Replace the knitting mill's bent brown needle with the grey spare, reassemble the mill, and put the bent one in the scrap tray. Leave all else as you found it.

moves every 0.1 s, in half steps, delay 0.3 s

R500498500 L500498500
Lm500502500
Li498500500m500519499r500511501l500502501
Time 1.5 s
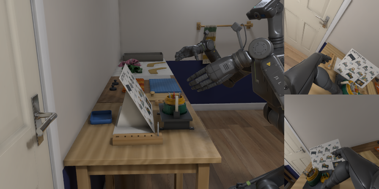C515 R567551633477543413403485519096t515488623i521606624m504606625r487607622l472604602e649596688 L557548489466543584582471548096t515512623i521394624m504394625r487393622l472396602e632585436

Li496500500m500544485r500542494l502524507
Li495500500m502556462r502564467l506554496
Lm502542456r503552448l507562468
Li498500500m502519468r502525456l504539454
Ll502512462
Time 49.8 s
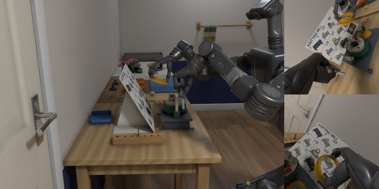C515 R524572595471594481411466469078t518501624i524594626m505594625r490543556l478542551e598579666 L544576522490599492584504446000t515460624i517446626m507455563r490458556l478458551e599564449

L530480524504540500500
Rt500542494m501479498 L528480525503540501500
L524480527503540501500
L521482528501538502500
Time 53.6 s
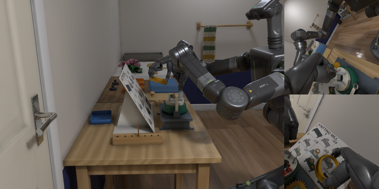C515 R524572595471594481411466469078t515502624i524594626m506594625r490543556l478542551e598579666 L547578557483596521458512410000t516460624i517446626m507455563r490457556l478458551e582573476

hold
L503502501501500502500
L502506499
L502512499
L502516499502500499500
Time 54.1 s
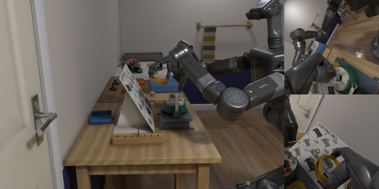C515 R524572595471594481411466469078t515502624i524594626m506594625r490543556l478542551e598579666 L547579557483596521458512410000t516460624i517446626m507455563r490457556l478458551e583574475

L503522501
L502526499
L502528499e508510492
L502528499
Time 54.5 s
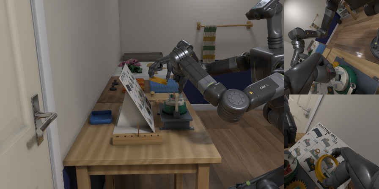C515 R524572595471594481411466469078t515502624i524594626m506594625r490543556l478542551e598579666 L547582557483596522458513410000t516460624i517446626m507455563r490457556l478458551e583575475

L502520499
L502514499
L502508499
hold
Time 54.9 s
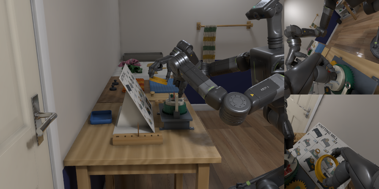C515 R524572595471594481411466469078t515502624i524594626m506594625r490543556l478542551e598579666 L547587558483596522458513410000t516460624i517446626m507455563r490457556l478458551e585578474

hold
R498490481 Lt502492497i501510496
R492478460 Lt501497499i500503499
R482458442502502495500 Lt500501500i500499500
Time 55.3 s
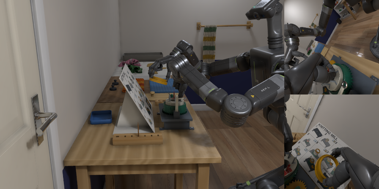C515 R524572595471594481411466469078t515502624i524594626m506594625r490543556l478542551e598579666 L547590558483596522458513410000t516460624i517446626m507455563r490457556l478458551e585579473

R472442440502504488500 Lt500501500i500498500
R467428449503504481500 L502492499t500502500i500498500
R469426463504504479500 L503484497t500502500i500498500
R483438470506502478500e465430433 L507468495t500505500i499494500m500500502r500501501l500501501
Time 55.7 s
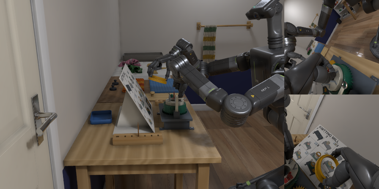C515 R522569588472594481411467469078t514502624i524594626m506594625r490543556l478542551e593575660 L547590558483596522458513410000t516461624i516445626m507455563r490457556l478458551e585579473

R500460470507502480500 L509454490t500510500i499490500m500501505r500502504
R520488465508500483500 L507440482499498494500m500501504r500501503l501502505
R538510462509500490500 L505434472500494485500m500501507r500501507l501501503
R558534458509498492500 L501430462500490474500l501501506
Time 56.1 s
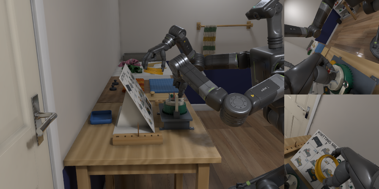C515 R516555580485598484406481470078t514502624i524594626m506594625r490543556l478542551e584560646 L547587557483596522458513410000t515464625i516442626m507455564r490457556l478458551e585578473

R572550454510496493500 L498432455498488466500m500500505r500501505
R575558452510494493500 L494438450497486462500r500500502l501501504
R572558456508496494500 L492450451495486463500m500500502r500500502l500500502
R559554464507496495500e502514499 L489464455492484466500r500500501
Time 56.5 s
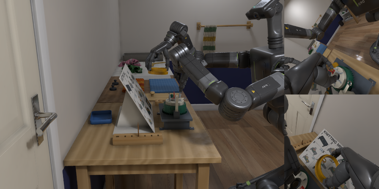C515 R523557572494599490405492470078t514502624i524594626m506594625r490543556l478542551e581557639 L548575551492597522463517409012t515472624i516433626m507457571r490459563l478460556e584572472

R547550473505496496500 L486478456488482468500
R529538486 L481496460485480470500
R515532496501500497500 L478512464484478472500
R504520500t503541495i497477500m502478498 L478522470483478477500
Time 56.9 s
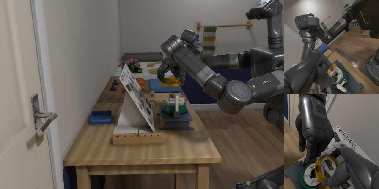C515 R537569563498600497406497466078t514502624i524594626m506594625r490543556l478542551e582562638 L547565541515597519477522405013t515473624i516433626m507457574r490459566l478461559e583565472

R503510501 L481528476483480481500
R503502501 L487522484486488487500
L492514491491492493500
hold
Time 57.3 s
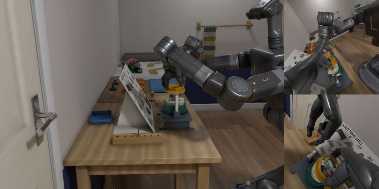C515 R541576561500600498406499466078t515502624i524594626m506594626r490543556l478542551e582565639 L543566533531594513496515401013t515473624i516433626m507457574r490460566l478461560e583562471

hold
L503498501500500500500
hold
hold
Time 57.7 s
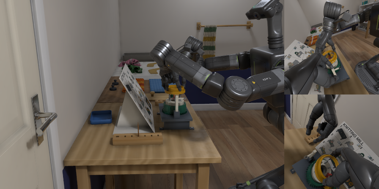C515 R541577561500600498406499466078t515501624i524594626m507595626r490543556l478542551e582565639 L541570530537592509504508400013t515473624i516433626m507457574r490460566l478461560e582562472

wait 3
R502498504t504541494m500478497 L502496504
hold
hold
L503498503
hold
hold
